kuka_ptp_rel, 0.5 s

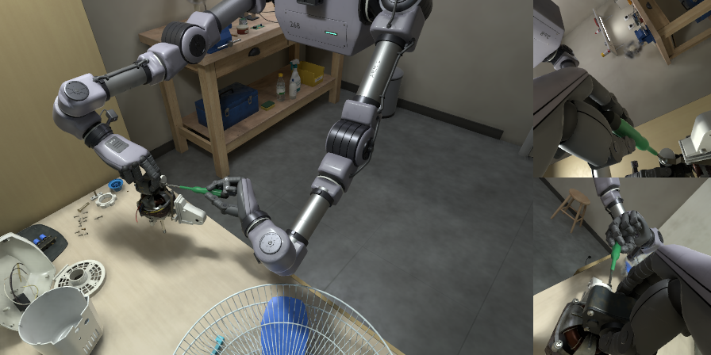R joints 71 -5 21 46 -101 -98, 630 -75 253, -5 19 -98, -32 93 19, 37, tips 16 13 124, 22 64 125, 5 67 125, -12 43 55, -28 40 51. L joints 38 5 30 -87 111 -13, 545 64 245, 37 -93 1, 92 36 -18, 3, tips 14 -36 124, 21 -59 126, 5 -49 124, -12 -43 56, -28 -41 50. Torso joints 512. Base. Camera 889 581 797, -54 -53 -65, -67 74 -4

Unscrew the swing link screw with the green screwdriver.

R: PTP_REL {A1 -0.03, A2 0.01, A3 0.05, A4 0.00, A5 -0.04, A6 0.02}
R: GRIP(22.0)
R: SET_thumb({thumb_x -1.3, thumb_y 0.0, thumb_z 0.2})
L: PTP_REL {A1 0.76, A2 -3.58, A3 -15.26, A4 20.92, A5 0.24, A6 23.17}
L: GRIP(0.0)
